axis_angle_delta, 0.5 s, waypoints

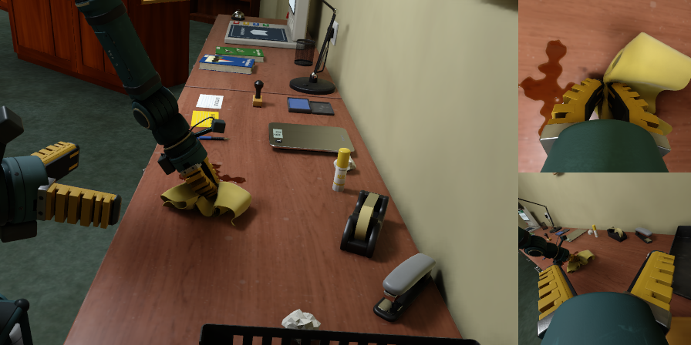R 544 -211 219, 78 62 -13, 61 -79 -8, 87. L 651 153 19, 56 -3 -83, -4 -100 1, 5. Camera 711 -714 497, 4 89 -45, 100 0 8

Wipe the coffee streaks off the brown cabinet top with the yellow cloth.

right position: 0.1 0.1 -0.1; rotation: -0.49 0.87 0.02 0.1
left position: 0.0 7.9 -0.6; rotation: 0.08 0.08 0.99 7.5; gripper: 0.0
